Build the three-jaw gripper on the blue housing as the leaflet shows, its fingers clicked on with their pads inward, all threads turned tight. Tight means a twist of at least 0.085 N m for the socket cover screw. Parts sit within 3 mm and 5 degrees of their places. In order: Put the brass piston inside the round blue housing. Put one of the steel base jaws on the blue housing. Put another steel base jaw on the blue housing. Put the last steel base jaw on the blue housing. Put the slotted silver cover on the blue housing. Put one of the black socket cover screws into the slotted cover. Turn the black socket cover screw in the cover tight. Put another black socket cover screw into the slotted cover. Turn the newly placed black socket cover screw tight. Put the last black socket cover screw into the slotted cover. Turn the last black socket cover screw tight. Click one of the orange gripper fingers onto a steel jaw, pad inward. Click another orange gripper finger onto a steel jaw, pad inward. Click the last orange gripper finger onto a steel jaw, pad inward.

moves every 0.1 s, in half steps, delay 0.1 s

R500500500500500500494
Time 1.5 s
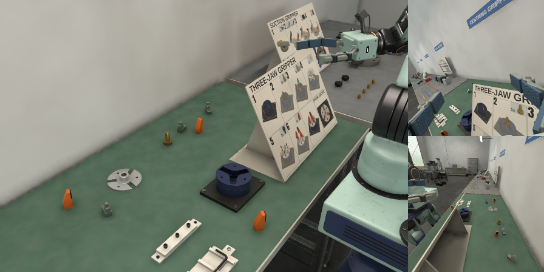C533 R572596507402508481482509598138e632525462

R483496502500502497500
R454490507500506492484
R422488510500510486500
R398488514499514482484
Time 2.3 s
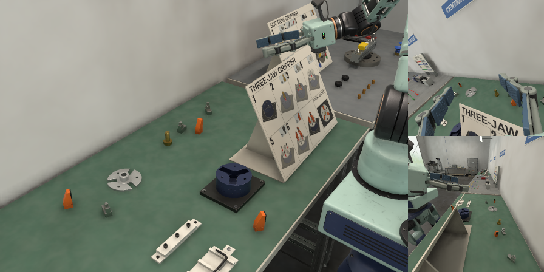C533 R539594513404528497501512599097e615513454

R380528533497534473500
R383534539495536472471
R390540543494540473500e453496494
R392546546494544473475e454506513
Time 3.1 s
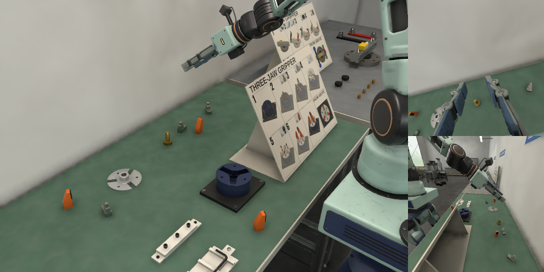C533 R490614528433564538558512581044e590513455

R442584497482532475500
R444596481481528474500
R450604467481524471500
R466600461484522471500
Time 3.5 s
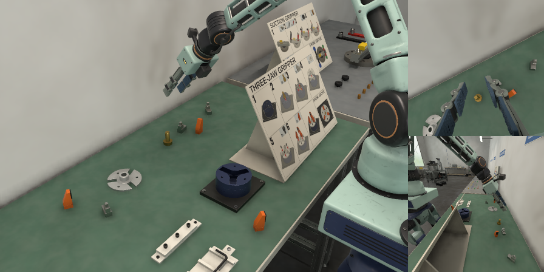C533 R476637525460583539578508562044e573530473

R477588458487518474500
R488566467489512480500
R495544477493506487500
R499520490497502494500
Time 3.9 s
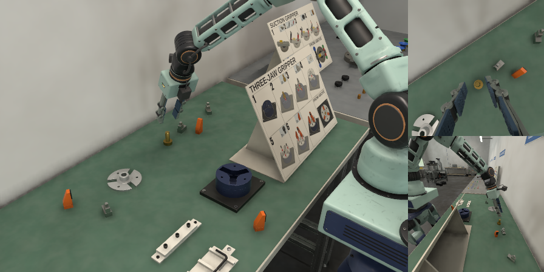C533 R473652518477591535584500554044e561539475

hold
R500500500
hold
R500508500
R500536503
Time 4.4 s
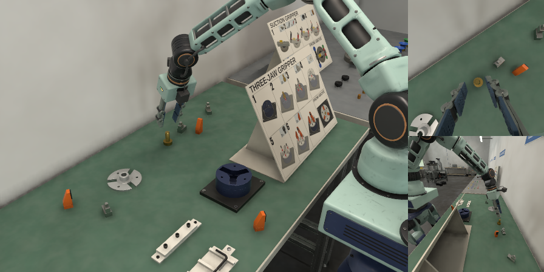C533 R472653517478591534584500554044e559541476

R498558504499500501485
R494558508
R493542512
R495524510
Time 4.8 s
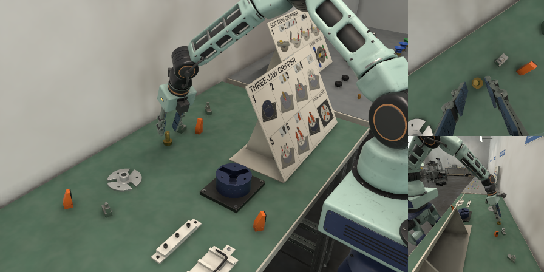C533 R472663518478592534584500554037e556547478

R497510503
R499500501
hold
R501500501500500500471
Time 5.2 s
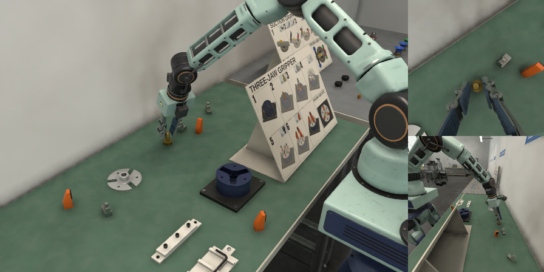C533 R471667519478591534584500554029e554549478

hold
hold
hold
hold
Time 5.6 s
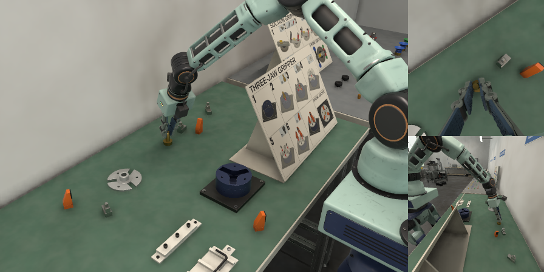C533 R471667519478591534584500554015e555549479

hold
hold
hold
R500492500
R502482496500502500500
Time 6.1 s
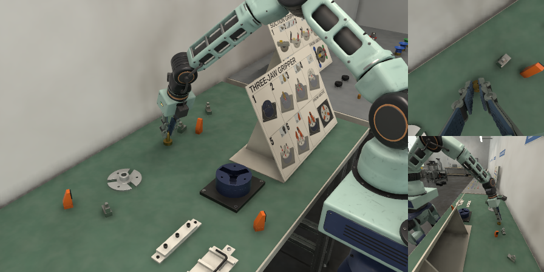C533 R471666519478591534584500554014e555549478

R513470482500506500500
R531464463500510500500
R553460439500516500500
R571462420501522499500
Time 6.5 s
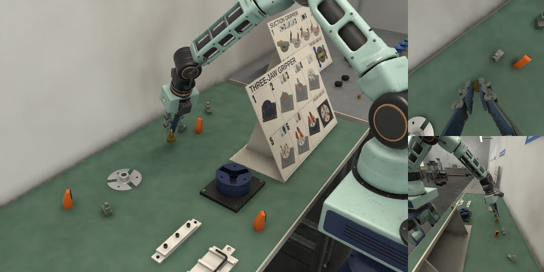C533 R478659512480591536588501547014e558538472

R578466411500524497500e522426441
R580468404497524497500e526434440
R582472404497524497500e525440436
R582476404499524499500e523444434
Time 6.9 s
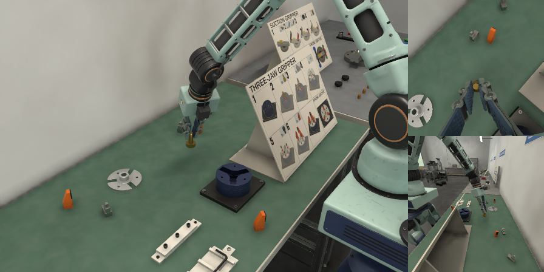C533 R493652494486591539594501533014e562526462

R582480404499524499500e523450434
R584482405499524496500e522458436
R579488409499524496500e519466441
R571494417499522499500e516474450
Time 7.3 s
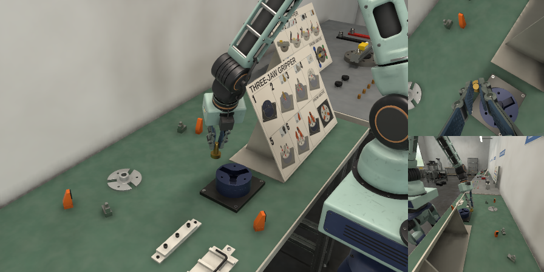C533 R513647470494591541599501513014e568512443

R550504439499512499500
R532510461
R515512481
R504510493
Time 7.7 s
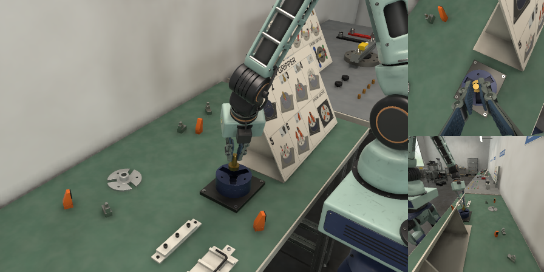C533 R521649461496591541600501508014e569510438

hold
hold
R500500500
hold
hold
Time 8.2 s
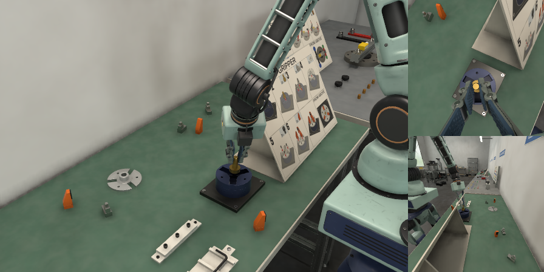C533 R521650461496591540600500508014e569510439

R500504500
R497508500
R497510500
R499512501
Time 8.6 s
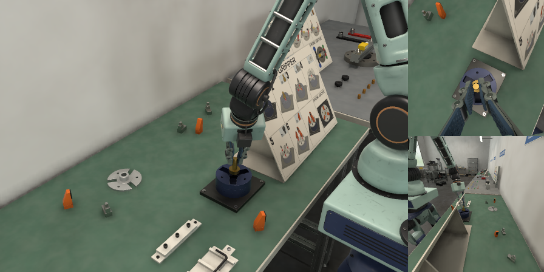C533 R521651461496591540600500508014e568511439

R499510501
R499510499
R499510499
R500510500
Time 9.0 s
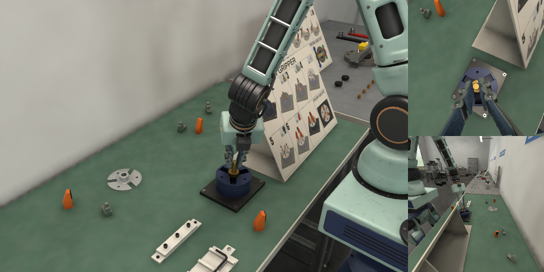C533 R521654461496591541600500508014e564513441

R501510501
R500510500
R501510499
R500508500
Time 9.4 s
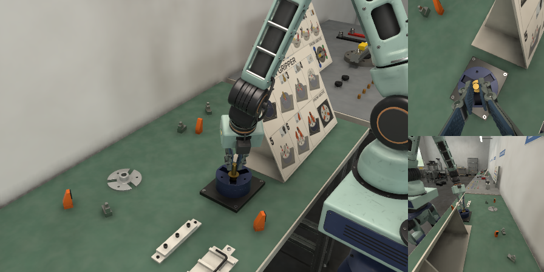C533 R521656461496591540600500508014e563514443

R500508500
R500510500
R500510500
R500510500
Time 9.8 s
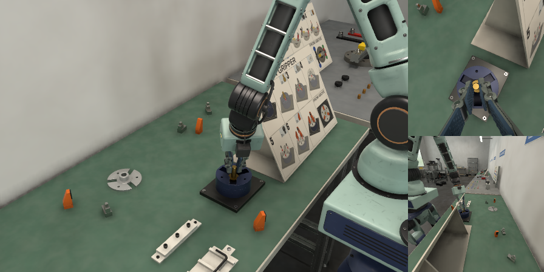C533 R521658461496591540600500508014e561516444

R500510500
R500510500
R501510499
hold
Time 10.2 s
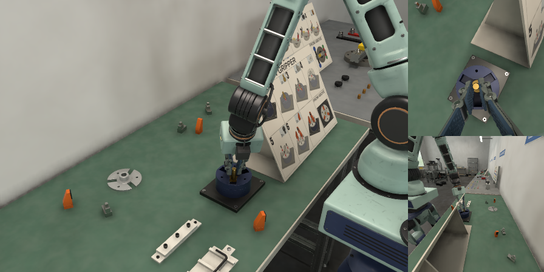C533 R521660461496591541600500508014e559517445

R500500500
hold
hold
hold
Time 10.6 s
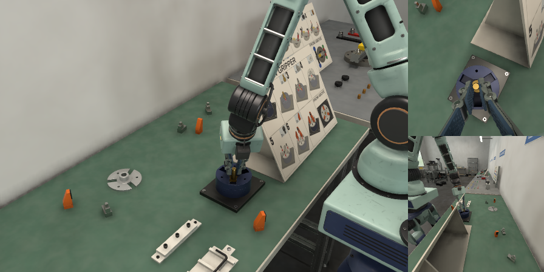C533 R521659461496591541600500508014e560516445

hold
hold
R500500500500500500513
hold
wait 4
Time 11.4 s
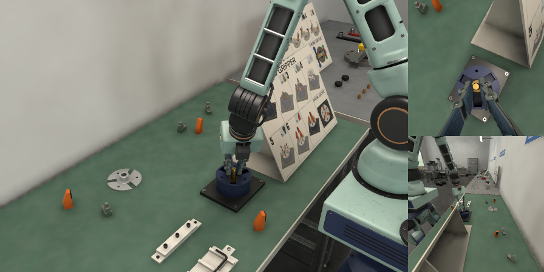C533 R520659461496591541600500508026e560516444

R501502499
hold
hold
R500476500
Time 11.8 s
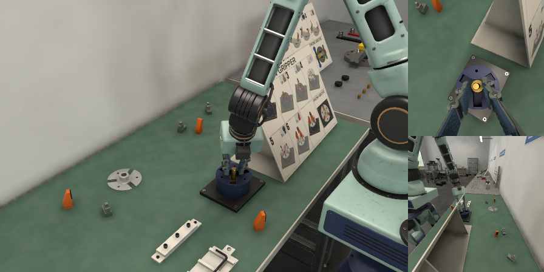C533 R521659461496591541600500508027e559516444

R497454506500502500503
R478454537500510500500
R455470572500518500500
R439486598501524499500
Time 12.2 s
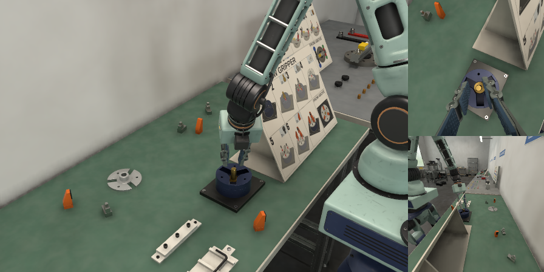C533 R517651466498591541600500503030e565514444

R434496608503526500504
R433502610503526500500e463552562
R431506611503526500500e460562562
R433510612506526500500e456568555
